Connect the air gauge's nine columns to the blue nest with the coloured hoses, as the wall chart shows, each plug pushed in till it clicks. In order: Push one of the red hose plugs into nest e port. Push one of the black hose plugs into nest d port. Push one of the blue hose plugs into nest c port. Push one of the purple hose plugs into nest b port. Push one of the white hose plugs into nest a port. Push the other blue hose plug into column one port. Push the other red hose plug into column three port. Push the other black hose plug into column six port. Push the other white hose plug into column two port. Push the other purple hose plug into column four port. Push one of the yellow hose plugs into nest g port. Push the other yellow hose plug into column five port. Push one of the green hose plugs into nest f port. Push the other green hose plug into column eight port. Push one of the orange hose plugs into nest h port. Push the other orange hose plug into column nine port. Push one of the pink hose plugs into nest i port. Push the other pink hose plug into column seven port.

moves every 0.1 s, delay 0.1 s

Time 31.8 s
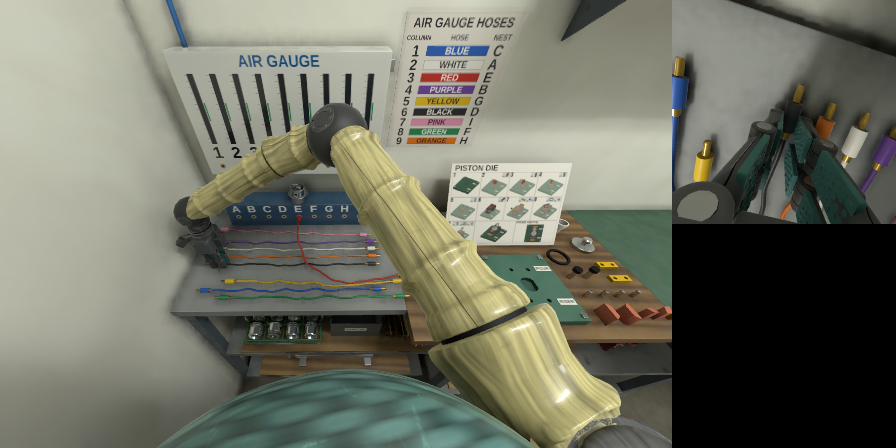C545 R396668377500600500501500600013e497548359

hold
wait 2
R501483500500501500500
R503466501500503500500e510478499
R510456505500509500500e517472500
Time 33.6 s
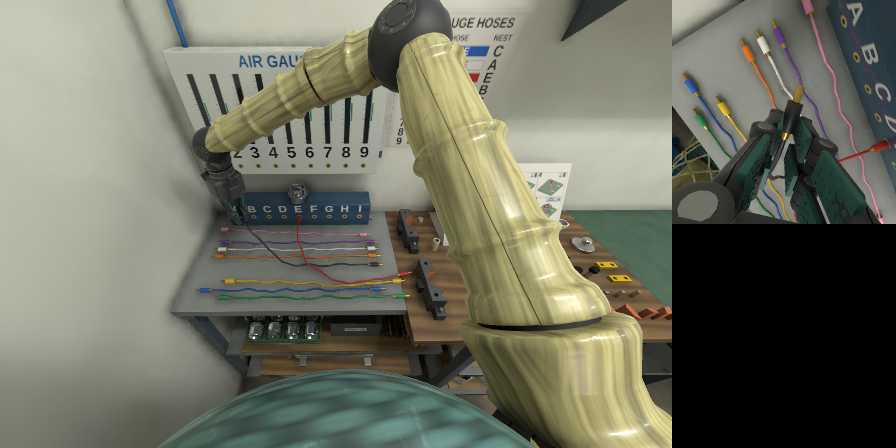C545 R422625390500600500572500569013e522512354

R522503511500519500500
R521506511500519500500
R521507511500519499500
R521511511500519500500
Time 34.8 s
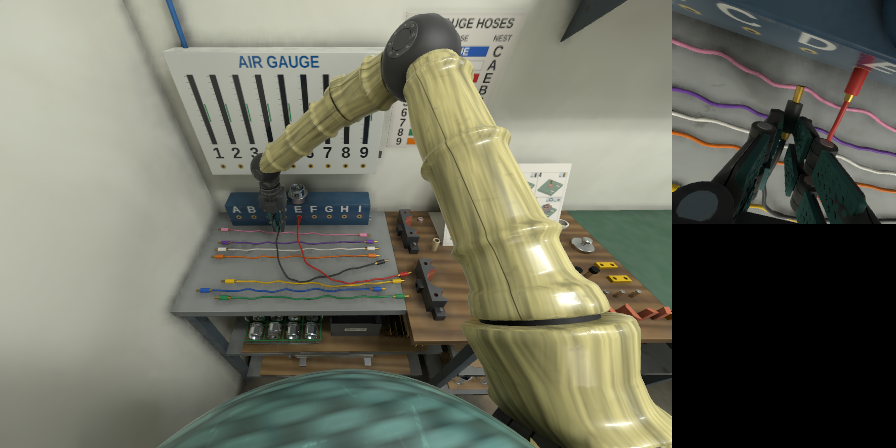C545 R446652406501600500600499501013e528518358

R500516509
R500507504
hold
hold
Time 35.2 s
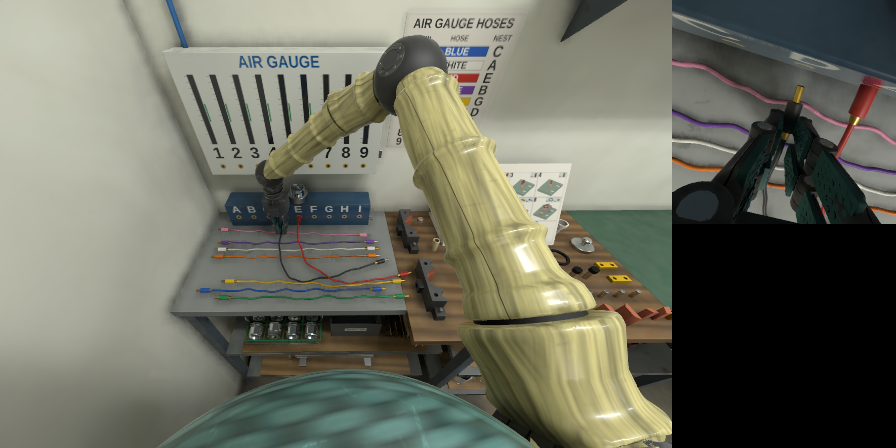C545 R447659409500600500600500499013e527524361

hold
R498499504
R497498508
R497499508
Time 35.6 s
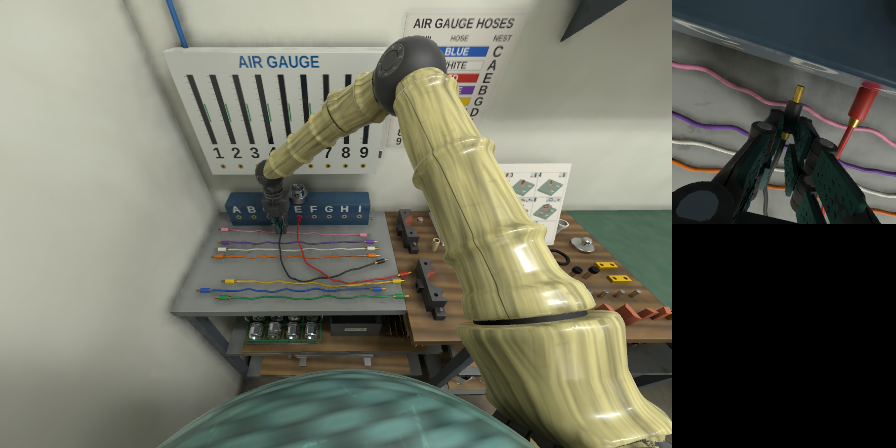C545 R446658410500600500600500499013e526524361

R499499507e503505502
R500501506
R500502507
R500502506
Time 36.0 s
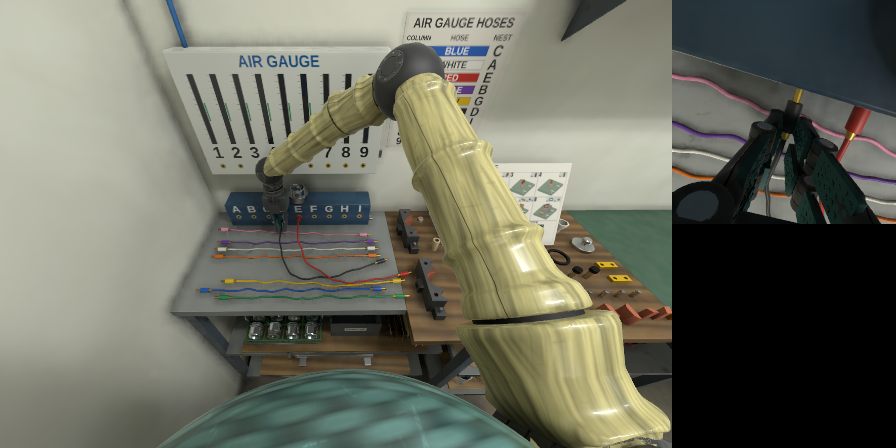C545 R446658413500600500600500500013e526526362

R500500506
hold
hold
R500501502
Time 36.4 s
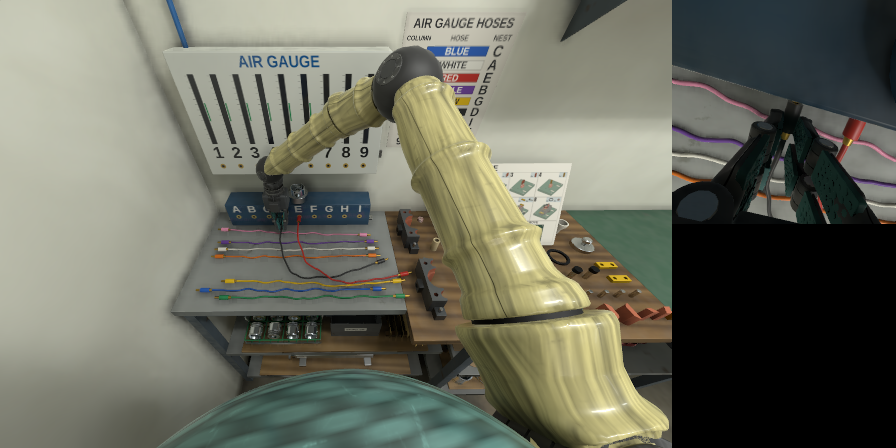C545 R446658414501600500600499499013e526527362

hold
R500501503
R500500507
R500499511
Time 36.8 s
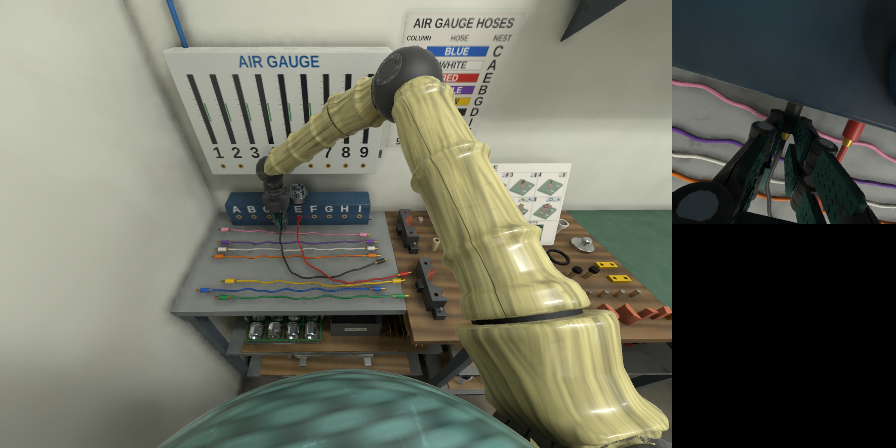C545 R446658415501600500600499500013e526528363

R499499512
R499500513
R500500512
hold
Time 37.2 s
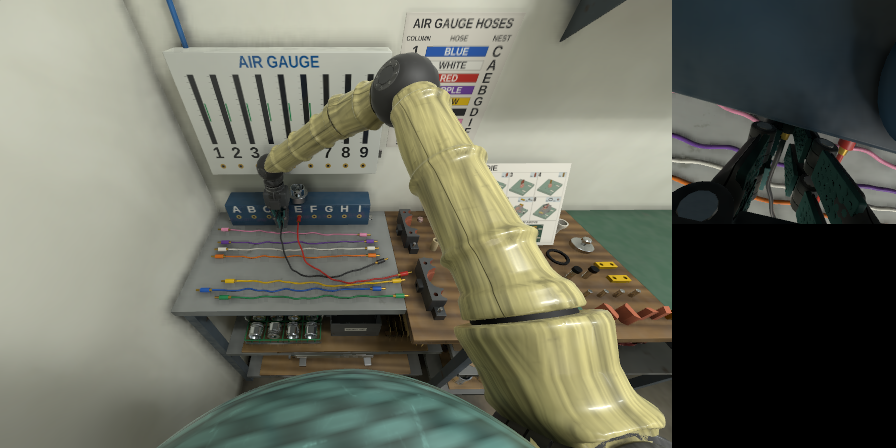C545 R446658418501600499600499499013e526530364

R500500506
R500500504
R500500503
hold
hold
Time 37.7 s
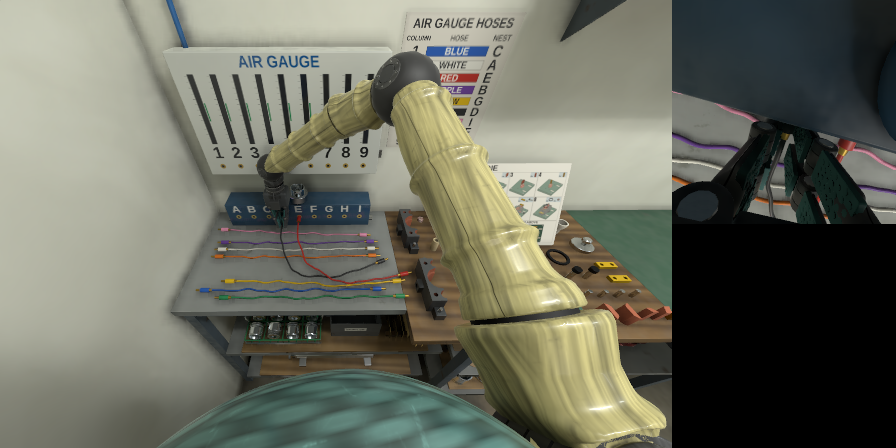C545 R446658417501600499600499500013e526529363

R500500501
R500500498501500500514
hold
hold
hold
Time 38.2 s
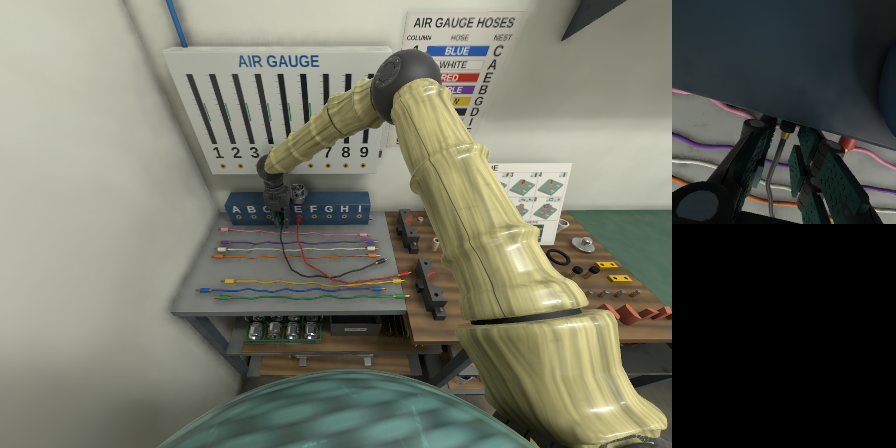C545 R446658417500600500600500500028e526528362

hold
hold
R498484489500498500500e506487496
R496470478500496500500e509475492
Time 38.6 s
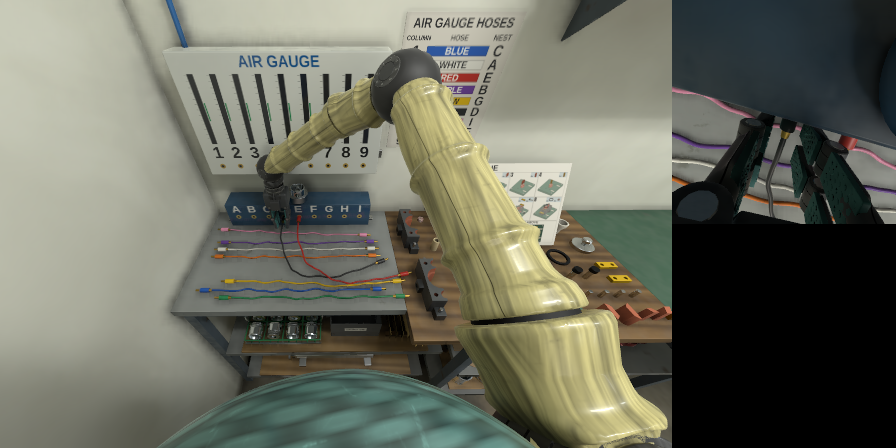C545 R446658416501600500600499500028e526528362

R490469472500490500500
R484479470500485500500
R480489472499482500500
R480494474499482500503
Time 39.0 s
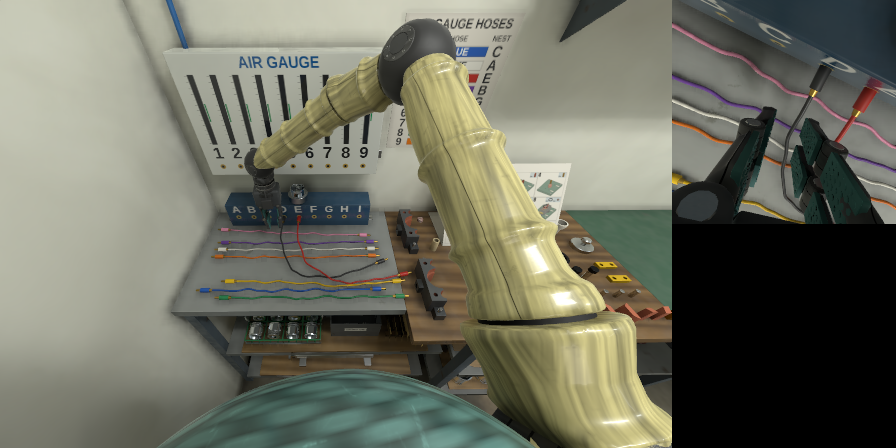C545 R441647405500600501599500517028e527519359

R481495473500482500500
R481495472500482500503e493498497
R481498471500482500500e493501499
R480500470499482500504e491501498
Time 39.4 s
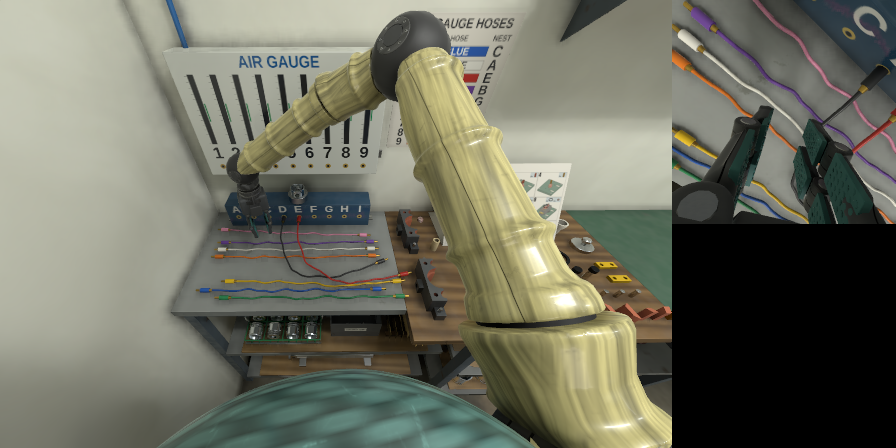C545 R432645393500600500591500542034e524517358

R480500471500482500500e489500497
R481499470500482500504e489500497
R481499469500482500500e489501498
R481500469500482500503
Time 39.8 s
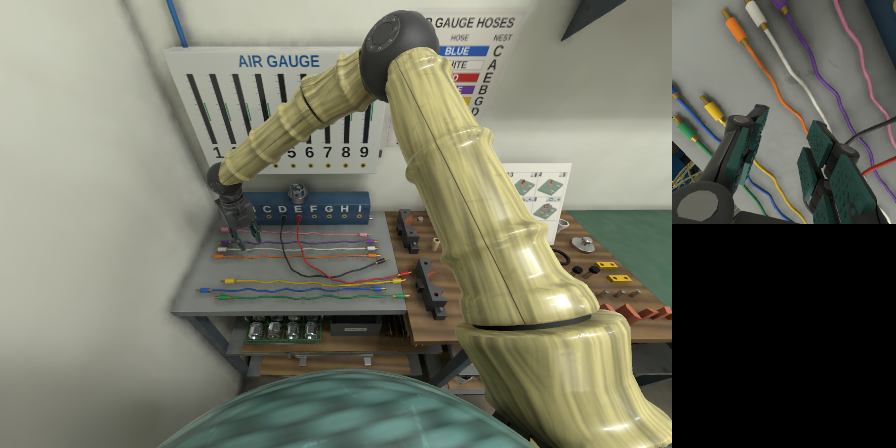C545 R424644381500600501576500565042e520517356

R481501470500482500500
R480500470499482500504
R480500469499482500500
R481500470500482500503e487505498
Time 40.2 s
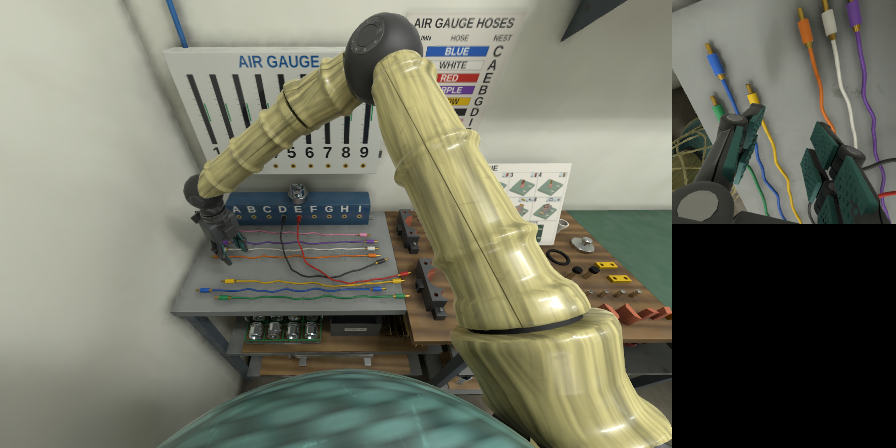C545 R415645367500600500555500583049e513517355

R481501472500482500500
R481503474500482500500
R481507478500482500500
R481511482500482500500
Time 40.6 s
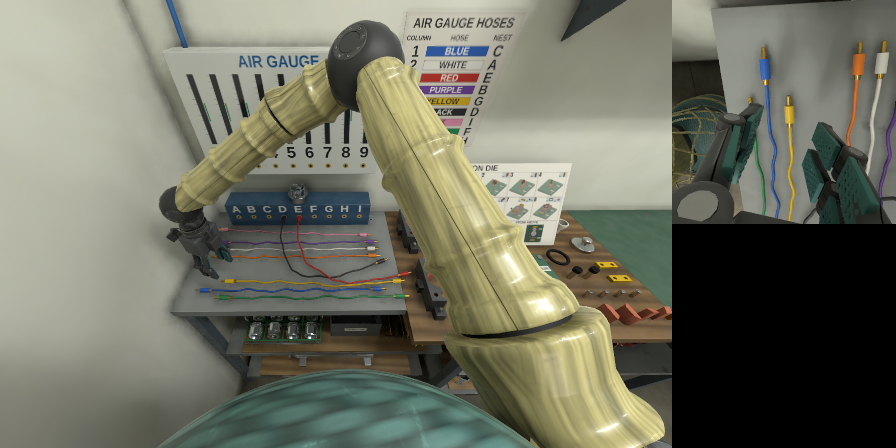C545 R407646356500600501531499595052e507519353

R481514488500482500500
R481516492500483500503e485522503
R486514496500487501500
R491510499500492501500
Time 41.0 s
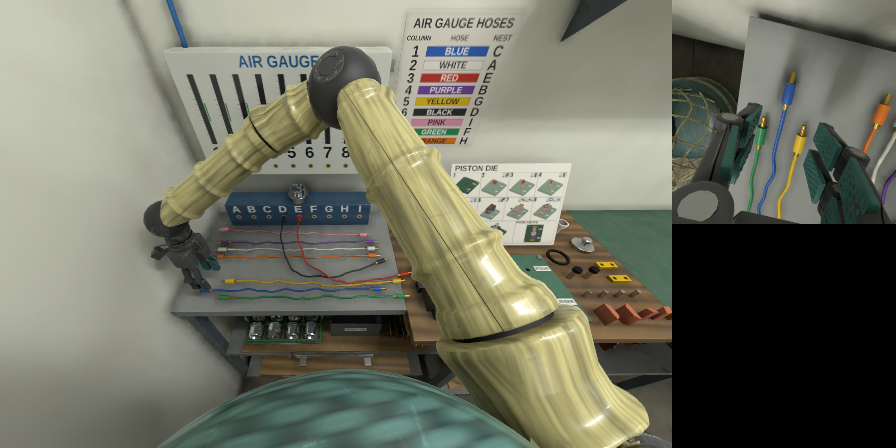C545 R399652351501600500505500600056e500526354

R497504500500496500500
hold
hold
R500500500
R500501500500500500469
